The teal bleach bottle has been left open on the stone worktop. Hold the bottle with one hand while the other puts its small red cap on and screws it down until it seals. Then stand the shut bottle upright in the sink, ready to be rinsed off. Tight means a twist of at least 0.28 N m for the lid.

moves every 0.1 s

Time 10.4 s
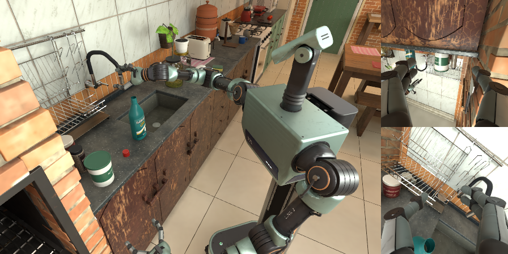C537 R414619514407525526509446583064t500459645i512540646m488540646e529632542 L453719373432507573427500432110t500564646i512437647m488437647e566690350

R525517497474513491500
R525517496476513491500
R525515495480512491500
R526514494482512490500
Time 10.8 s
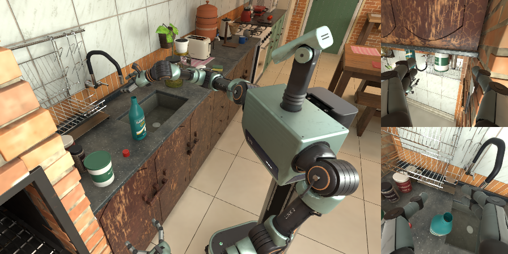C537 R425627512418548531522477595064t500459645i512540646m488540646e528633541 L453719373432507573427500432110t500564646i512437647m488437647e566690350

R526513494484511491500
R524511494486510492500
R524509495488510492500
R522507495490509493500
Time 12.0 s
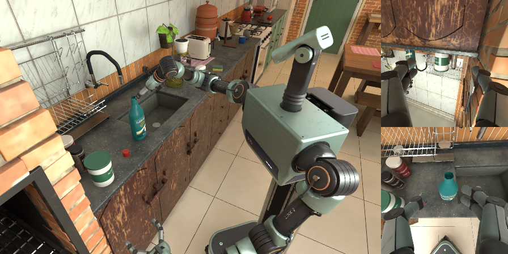C537 R443636507439573531545500589064t500459645i512540646m488540646e524636538 L453719373432507573427500432110t500564646i512437647m488437647e566690350

hold
hold
hold
hold
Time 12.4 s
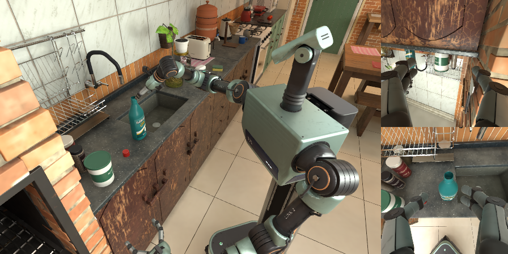C537 R443636507439573531545500589064t500459645i512540646m488540646e524635538 L453719373432507573427500432110t500564646i512437647m488437647e566690350

hold
R504498500
hold
hold
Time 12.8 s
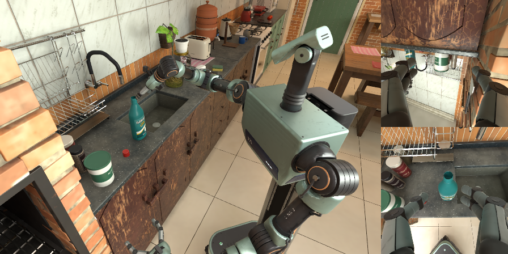C537 R444636507439573531545500589064t500459645i512540646m488540646e525634539 L453719373432507573427500432110t500564646i512437647m488437647e566690350

hold
hold
R493508506t500505500i500495500m500495500
R485517512
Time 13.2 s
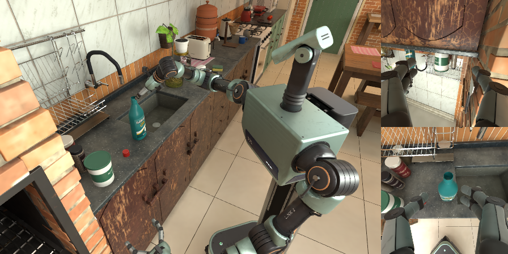C537 R443637508439573531545500589063t500460645i512539646m488539646e525633540 L453719373432507573427500432110t500564646i512437647m488437647e566690350

R480523517t500505500i500495500m500495500
R479523518500500500500t500505500i500495500m500495500
R481521516t500505500i500495500m500495500
R484518512t500505500i500495500m500495500
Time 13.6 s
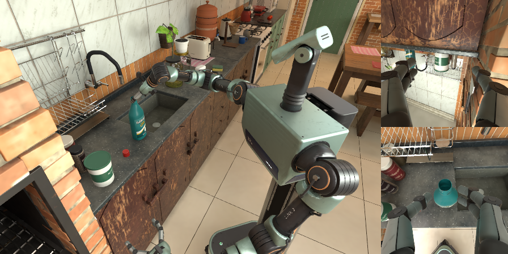C537 R433648516440574531545500589049t500467645i512533646m488533646e528634541 L453719373432507573427500432110t500564646i512437647m488437647e566690350

R490512508t500505500i500495500m500495500
R494508506t500505500i500495500m500495500
R498503504t500505500i500495500m500495500
Rt500505500i500495500m500495500
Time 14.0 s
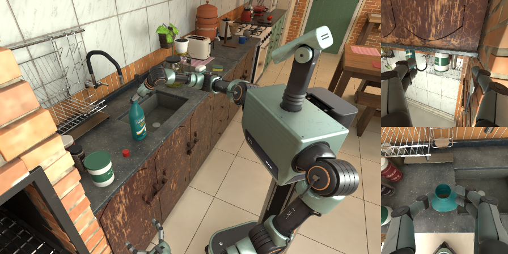C537 R430651518440573531545500589039t500472645i512528646m488528646e528637540 L453719373432507573427500432110t500564646i512437647m488437647e566690350

Rt500505500i500495500m500495500
Rt500505500i500495500m500495500
Rt500505500i500495500m500495500
Rt500505500i500495500m500495500
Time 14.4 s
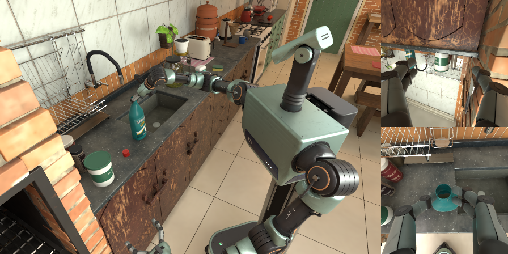C537 R430651518439573531545500589027t500477646i512521646m488521646e528637540 L453719373432507573427500432110t500564646i512437647m488437647e566690350

Rt500499500i500495500m500495500
Ri500500501m500495500
Ri500501500m500495500
Rm500495500
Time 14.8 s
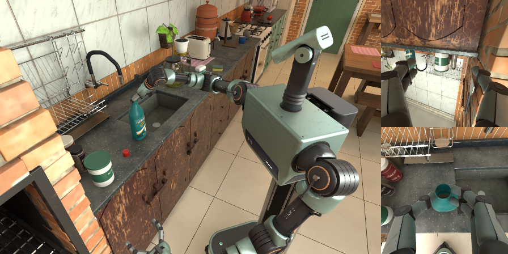C537 R430651518439573531545500589026t500476646i512521647m488517646e528637540 L453719373432507573427500432110t500564646i512437647m488437647e566690350

Rm500495500
Rt500504499i500496499m500498499
Rt500510497i500491497m500494497
Rt500511497i500490498m500493497
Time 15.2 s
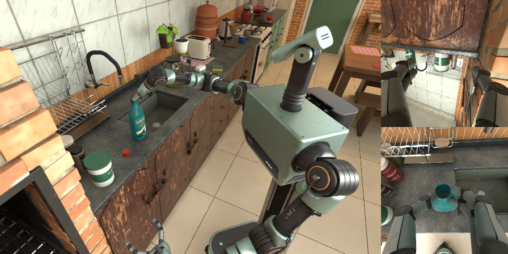C537 R430651518439573531545500589022t500478645i512519646m488514646e528637540 L453719373432507573427500432110t500564646i512437647m488437647e566690350

Rt500511497i500491498m500492497
Rt500512496i500490497m500491497
R502498499t500514495i500488496m500489496
hold
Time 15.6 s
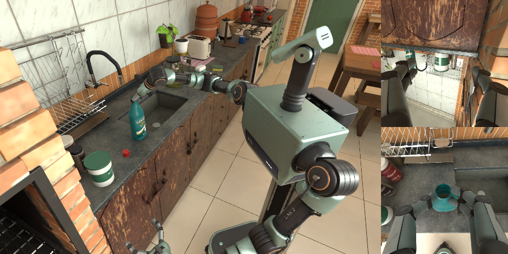C537 R430651518440573531545500589021t500478645i512518647m488514646e527637540 L453719373432507573427500432110t500564646i512437647m488437647e566690350

Rt500515495i500487496m500489496
R502498499
hold
hold
